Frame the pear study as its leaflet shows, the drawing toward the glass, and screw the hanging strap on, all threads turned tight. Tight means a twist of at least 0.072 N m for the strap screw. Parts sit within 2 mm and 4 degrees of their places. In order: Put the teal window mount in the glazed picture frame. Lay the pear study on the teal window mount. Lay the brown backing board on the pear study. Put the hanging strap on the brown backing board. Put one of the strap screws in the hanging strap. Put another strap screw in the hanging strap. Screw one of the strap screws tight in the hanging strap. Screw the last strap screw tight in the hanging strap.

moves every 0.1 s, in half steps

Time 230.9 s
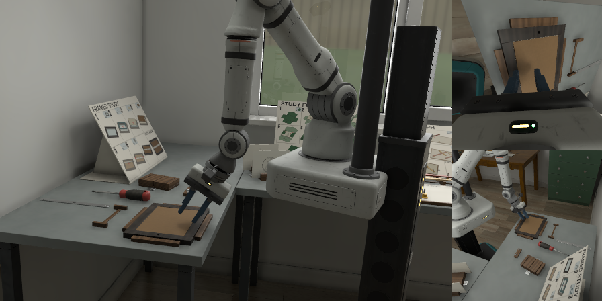C513 R479605502453588504414453517032e518462506

R490474494475504478500
R476472498475504473500
R468472501479502473500
R468474505488500477500
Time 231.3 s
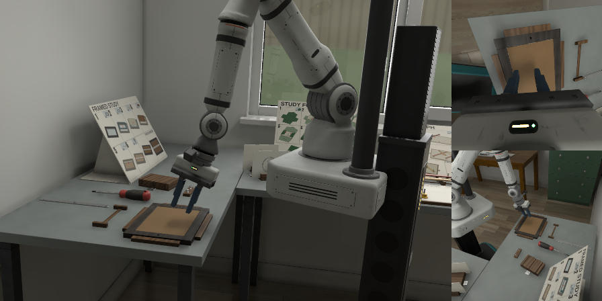C513 R474599502469595490407472525032e518456519

R475478505496498481500
R478482499500496484500
R478484502505496485500
R473482509513494487500
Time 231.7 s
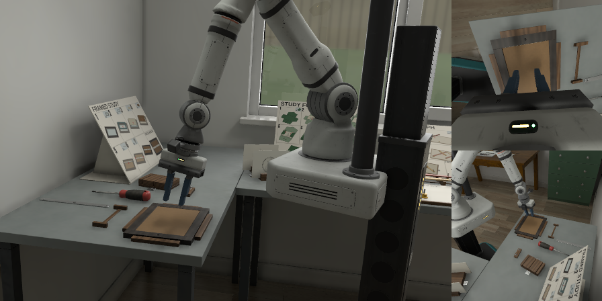C513 R469596503480598491404483522032e518454523

R470480513519492489500
R476482510517494490500
R482488506513496495500
R490494503508498498500
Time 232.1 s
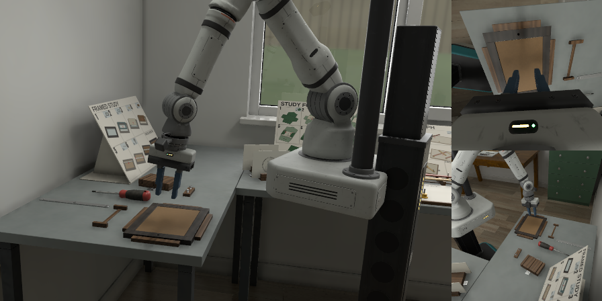C513 R464592505486599502402486516032e517455523

hold
hold
hold
R484500507502488499500
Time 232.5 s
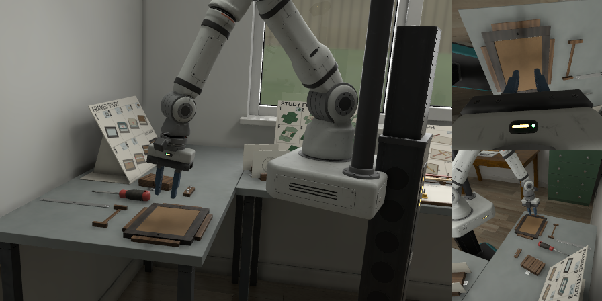C513 R464592506487599502402486515032e517455523

R463500520503474498500
R438500532504460495500
R424502541504452495500
R416502543504446495500
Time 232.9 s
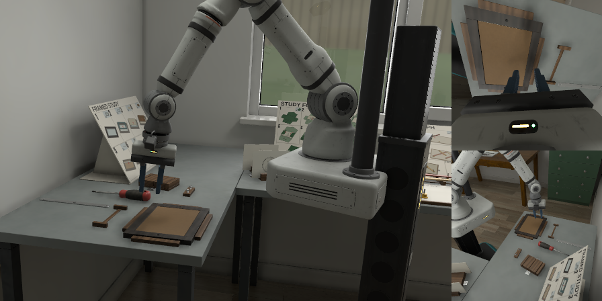C513 R451593513489599502402489486032e511459527

R414502544504444495500
R413500545504444495500
R414500547504444495500
R414500547503444493500
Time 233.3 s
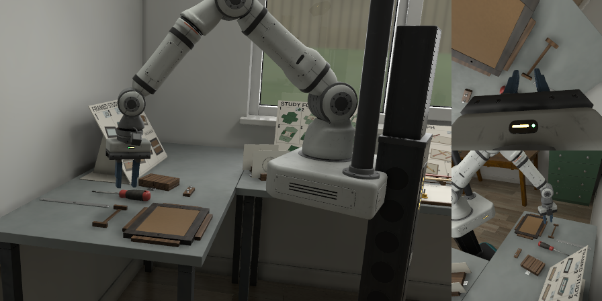C513 R433593522493600501415494448032e502467533

R413500545501444495500
R413502545502444496500
R413502545502444496500
R414500544502444496500
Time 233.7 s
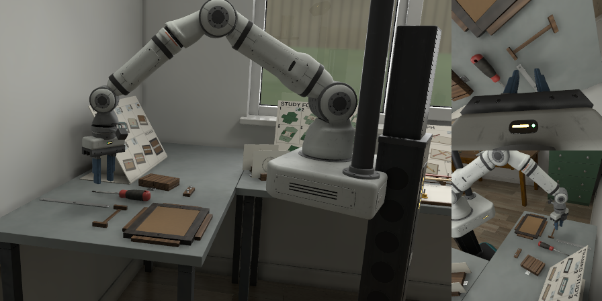C513 R415593532497600501442499418032e493478538

R415500546500444496500
R419502544500446496500
R425502538501452497500
R445502528500464500500
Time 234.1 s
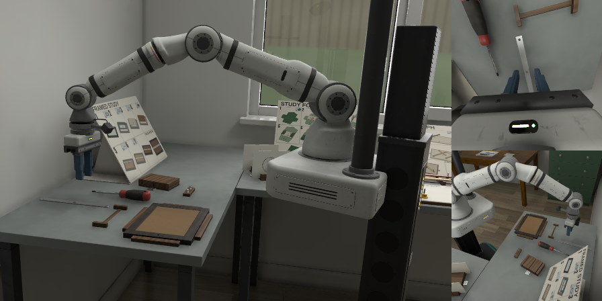C513 R400593540500600500472500404032e485495544

R465500519500476500500
R483498510
R492498502500496500500
hold
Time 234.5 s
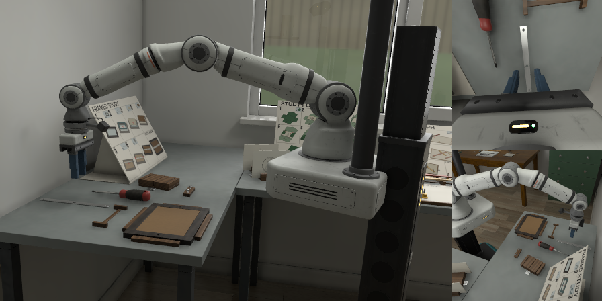C513 R395593543500600500483500401032e482501545

hold
hold
R503526501
R506550499
R509570499500498500500
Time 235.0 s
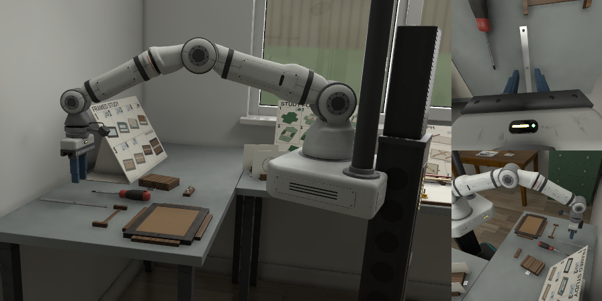C513 R396598543500600500483500401032e482504545

R506570499
R507560500
R503544501
R500532500
